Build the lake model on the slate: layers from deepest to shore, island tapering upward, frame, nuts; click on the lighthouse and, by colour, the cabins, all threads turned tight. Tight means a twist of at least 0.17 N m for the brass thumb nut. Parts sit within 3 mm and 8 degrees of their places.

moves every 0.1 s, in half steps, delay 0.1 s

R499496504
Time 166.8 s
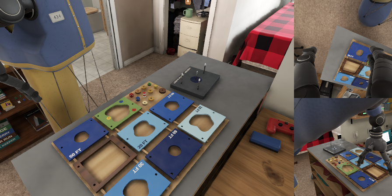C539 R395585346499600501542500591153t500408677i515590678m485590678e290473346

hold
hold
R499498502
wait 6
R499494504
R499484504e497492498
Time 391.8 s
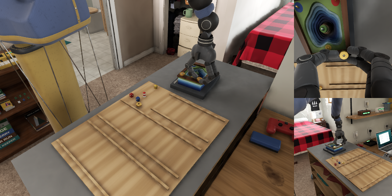C539 R555621434500600500568500427019t500478659i515519660m485520660e476458408

R498498503t500503500i500495500
Rt500498500i500495500
Ri500495500
Ri500494500
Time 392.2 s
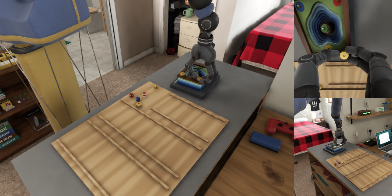C539 R555621434500600500569500427016t500480659i515514661m485522660e476457408

Ri500494500
Rt500502500i500498499m500499500
Rt500506498i500496497m500496499
Rt500509496i500494495m500493497
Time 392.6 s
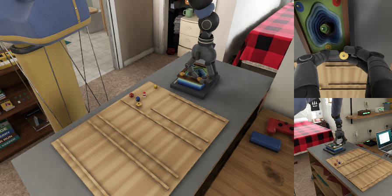C539 R555621434500600500568500427014t500480659i515511661m485521660e476457408

Rt500509496i500492496m500493497
Rt500507496i500493496
Ri500493497m500493498
Rt500507496m500493497
Rt500507497m500492497
Ri500493497
hold
R499496502500518500500
R499496502500562500500
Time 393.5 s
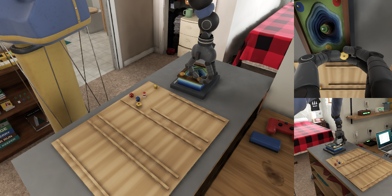C539 R555621435500600500567500426010t500483658i515509660m485520660e476458407

R499498502500598500500
R499498502500608500500
R498498503500610500500
R495498504500610500500
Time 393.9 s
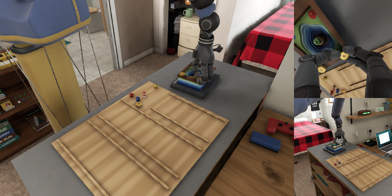C539 R556621434500600500514500401009t500483658i515509660m485520660e475464399

R495498504500608500500
R497498505500608500500
R496498507500606500500e498550475
R496498507500608500500e496548476
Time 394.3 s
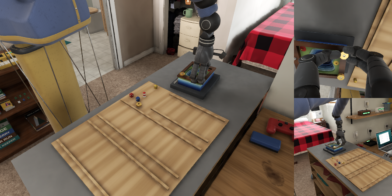C539 R556621434500600500437500422009t500483658i515509660m485520660e473475390

R496498507500606500500
R496498507500604500500
R497498508500604500500
R497498508500604500500e499550487
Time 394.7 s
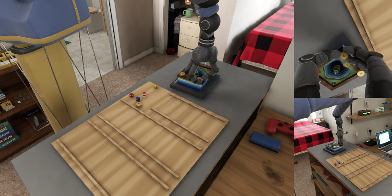C539 R556621433500600500400500491009t500483658i515508660m485520660e471484384

R499498509500602500500e500542493
R499498509500602500500
R501498510500600500500
R501498510502600501500t500508496m500491496
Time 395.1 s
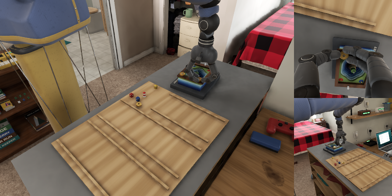C539 R555621433500600500429500570009t500483658i515508660m485520660e469495379

R502498508502600501500
R503498507500600500500e501534498
R503498507499600502500
R503498507499600502500
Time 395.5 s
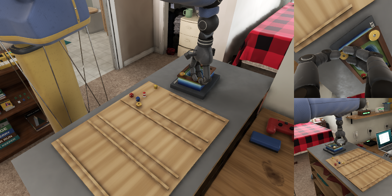C539 R554621433500600500486500599009t500482658i515508660m485519660e468501377

R504498505500600500500
R504498505500598500500e499530502
R505498503500598500500
R505498503500598500500
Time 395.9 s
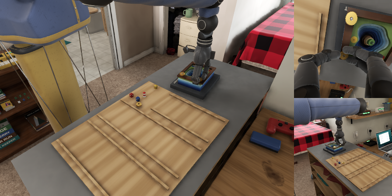C539 R554621434500600500558500582009t500482658i515508660m485519660e467508376

R503498502502600501500i500496498
R503498499502600501500e497528501
R503498499500598500500
R501498498500600500500
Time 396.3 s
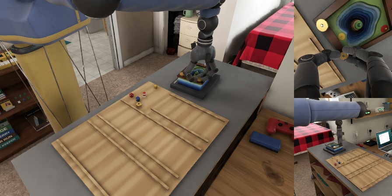C539 R554621435500600500598500522009t500482658i515508660m485519660e467515376

R501498498500596500500e501524506
R498498499500582500500t500506498i500497499m500495498e502508504
R498498499500548500500t500501500i500499500m500499500
Rt500499500i500501500m500501500
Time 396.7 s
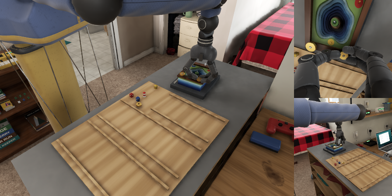C539 R555621435500600500589500454009t500482658i515508660m485519660e466518376

Rt500498500i500502500m500502500
Rt500497499i500504499m500503499
Rt500495500i500507499m500505499
Rt500494501i500515500m500505500
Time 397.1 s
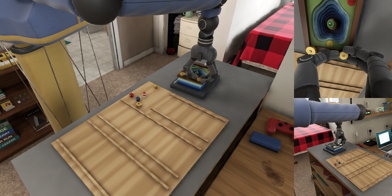C539 R555621435500600500585500448014t500479658i515510660m485522660e466519376

Rt500497500i500515500m500501500
Rt500500499i500513500m500498501
Rt500501499i500503500
Rt500501500i500498500
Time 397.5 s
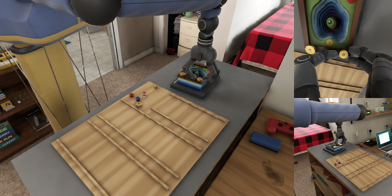C539 R555621434500600500585500448028t500475658i515526660m485525660e466519376

Ri500496501m500499500
hold
Ri500498500
hold
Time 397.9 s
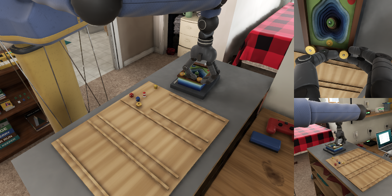C539 R555621434500600500585500448025t500476658i515523660m485523660e466519376

R499498502500488500500e502488501
R499498502500452500500
R499496502500420500500e505470503
R499496502500406500500
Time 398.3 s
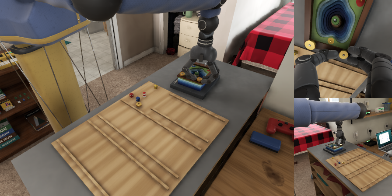C539 R555621434500600500595500470025t500476658i515523660m485523660e467516376

R500496500498404499500
R500496500498402499500
R500498500500404500500
R499496502500404500500e509470508
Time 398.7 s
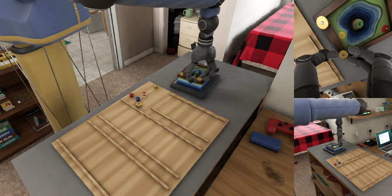C539 R555621434500600500591500542025t500476658i515523660m485523660e467510376

R499496502500402500500
R501496503500402500500
R501498503500404500500e510470511
R501496503498404499500
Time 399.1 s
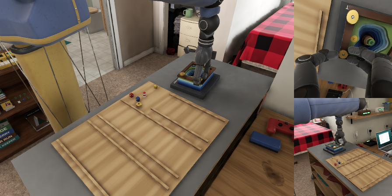C539 R555621434500600500538500592025t500476658i515523660m485523660e468503377

R501494503498402499500
R501498503500402500500
R502496501500402500500e510470518
R501498503500400500500
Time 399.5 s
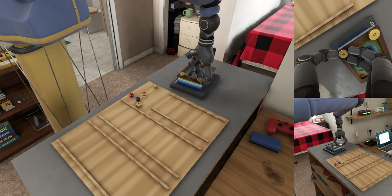C539 R555621433500600500456500590025t500476658i515523660m485523660e470493380

R501496506501400498500e508462520
R499496504499398497500
R499494504498398499500
R498496506500398500500
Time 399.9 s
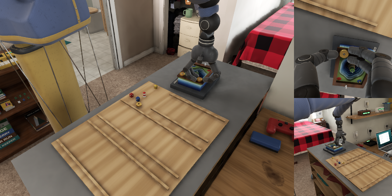C539 R556621434500600500409500542025t500476658i515523660m485523660e471486383

R499498504500398500500
R499496504498398499500e510460533
R498496506498394499500
R499496504500396500500
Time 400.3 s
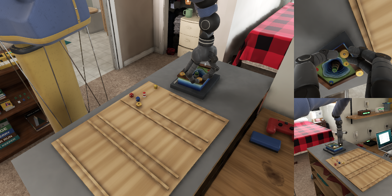C539 R556621434500600500406500465025t500476658i515523660m485523660e473477389

R497498505500394500500e509462537
R496498502500392500500
R498494503501394498500
R498496503501396498500
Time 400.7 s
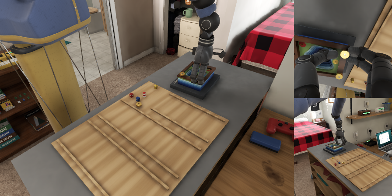C539 R555621434500600500471500404025t500476658i515523660m485523660e475465399

R497496505498396499500
R496498502498400499500
R498496503500404500500e505490522
R497496501500408500500t500502500i500498500m500497500e502504504
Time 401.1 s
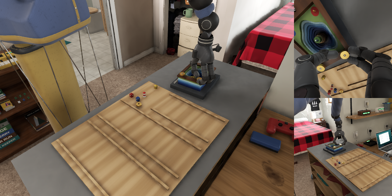C539 R555621435500600500538500407025t500476658i515523660m485523660e476458407

R498498499500438500500t500504500i500495500m500498500
R499498502500476500500t500504500i500495500m500500499
Rt500504500i500495500m500501500e502512494
Rt500503500i500495500
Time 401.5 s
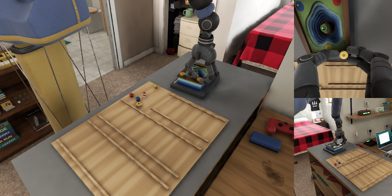C539 R555621434500600500569500428018t500480658i515518660m485522660e476457408

Rt500503500i500495500
Rt500498500i500499500
Rt500500499i500499499m500498499
Rt500503497i500497497m500496498
Rt500507497i500495497m500494498
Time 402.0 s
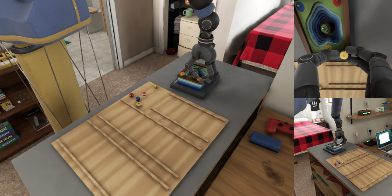C539 R555621434500600500569500427015t500481658i515515660m485522660e476458407

Rt500505498
Ri500497499
Rm500495498
Rt500504498
hold
R499498502500502500500
R499498502500536500500
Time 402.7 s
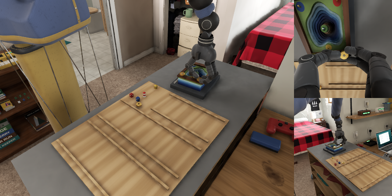C539 R555621434500600500569500427012t500483658i515513659m485521660e476458407

R501498503500580500500
R501498503500602500500t500505498i500497500m500494498
R499498502500608500500t500506497i500496499m500493497
R498498503500608500500t500507497i500495499m500492497
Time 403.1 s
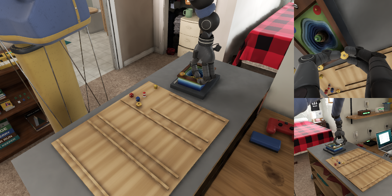C539 R555621434500600500516500401011t500483658i515513659m485520660e474466398

R498498503500608500500e498548467
R497498505500606500500m500492497
R497500505500606500500t500507496i500495498m500491497
R497500505502608501500
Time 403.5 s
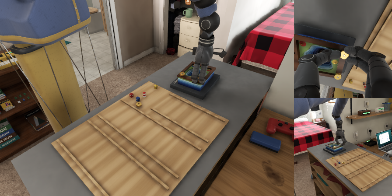C539 R556620434501600500447500415010t500484658i515512659m485520660e473472391

R496500507502606501500
R496500507499602502500e500548486
R497500508499600502500e499544487
R497500508500602500500e497548483
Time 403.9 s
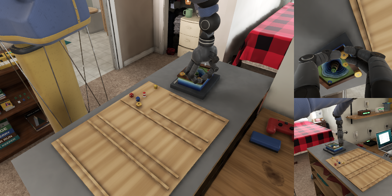C539 R556621433500600500401500490010t500483658i515512659m485519660e471485384

R497500508500602500500e497548486
R499500509502602501500
R499500509502600501500
R500500507500600500500
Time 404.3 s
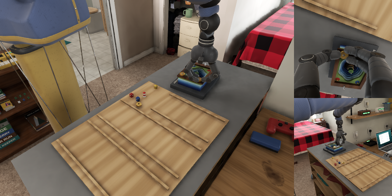C539 R555621433500600500422500563010t500483658i515511659m485519660e469494379

R502500508500596500500
R502500508500596500500
R503500507500598500500
R503500507500598500500e503530502
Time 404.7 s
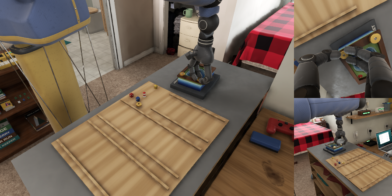C539 R554621433500600500476500597010t500483658i515511659m485519660e468501377

R503500507500600500500t500508495i500497499
R504500505500598500500
R504500505502598501500e501532503
R502500504502598501500
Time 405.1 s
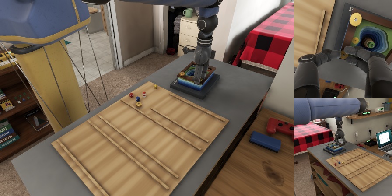C539 R554621434500600500548500587010t500483658i515511659m485519660e467508376

R503500502500596500500
R503500502500598500500
R502500501500598500500e503530507
R502500501499598502500
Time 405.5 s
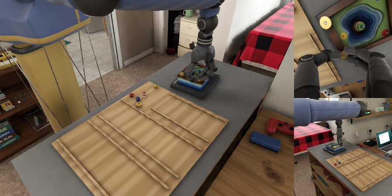C539 R554621434500600500595499531010t500483658i515511659m485519660e466514375

R500500500502598501500
R500500500500596500500t500508496i500497500e497514501
R498500499500568500500t500504498i500499500m500496498
R498500499500530500500t500499500i500500499m500500501
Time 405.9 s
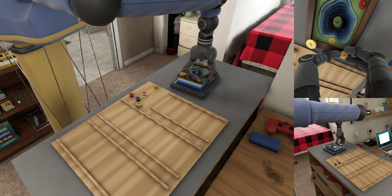C539 R555621435500600500588500453010t500483658i515511659m485519660e466519376

Rt500498500i500502500m500502500
Rt500497500i500503500m500503500
Rt500497500i500505501m500504500
Rt500495500i500510501m500505500
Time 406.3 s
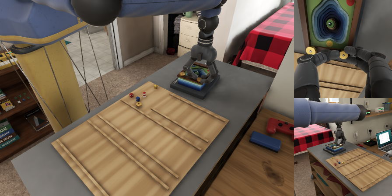C539 R555621435500600500585500447014t500480658i515512659m485521660e466519376

Ri500512501m500502500
Ri500511501m500499500
Rt500500501i500504501
Ri500499501
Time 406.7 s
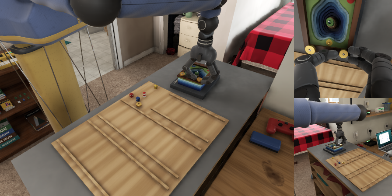C539 R555621434500600500585500447026t500475658i515525660m485523660e466519375

hold
Ri500498500
hold
hold
R499498502500460500500e507474504
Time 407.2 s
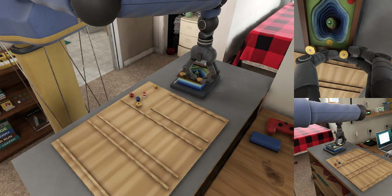C539 R555621434500600500585500447025t500476659i515523660m485522660e466519375

R499498502500420500500
R499496502498406499500
R499498502498406499500e505476503
R500496500500402500500
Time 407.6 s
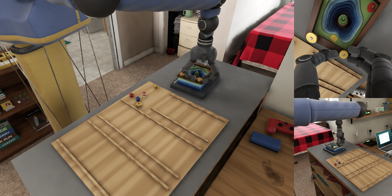C539 R554621434500600500600500492024t500476659i515523660m485522660e467514375

R500496500500400500500
R501494503500402500500e508470510
R501498503500402500500
R501496503498402499500
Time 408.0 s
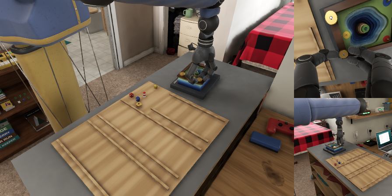C539 R555621434500600500572500569024t500476659i515523660m485522660e468505377

R501498503498402499500e510470511
R501496503500404500500
R502496501500402500500
R499498502500402500500
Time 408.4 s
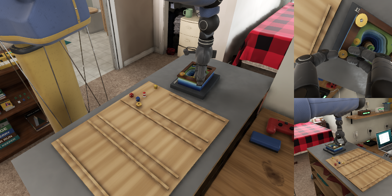C539 R555621434500600500515500599024t500476659i515523660m485522660e469499378

R501496503498402499500e510464518
R502496504498400499500
R501496506500398500500
R499498504500398500500e511468524
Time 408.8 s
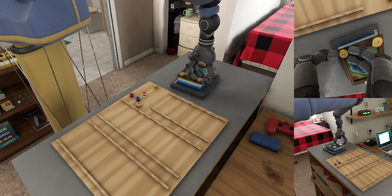C539 R556621434500600500443500582024t500476659i515523660m485522660e471491381

R501496503498398499500
R498496506498396499500
R497496505500398500500e509460527
R498496503500398500500
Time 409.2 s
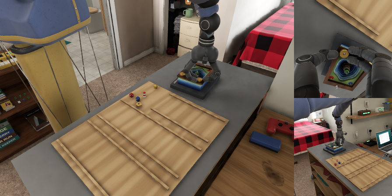C539 R556621434500600500402500518024t500476659i515523660m485522660e472482386

R499496504501396498500
R499498504501396498500
R497498505498392499500e511462541
R497496505498394499500
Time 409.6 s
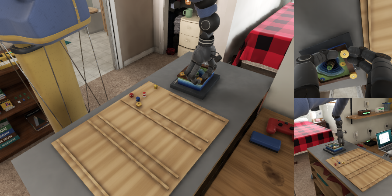C539 R556621434500600500419500442024t500476659i515523660m485522660e474473392

R498496503500392500500
R498496503500394500500
R498496503498400499500e510466550
R496498502500402500500
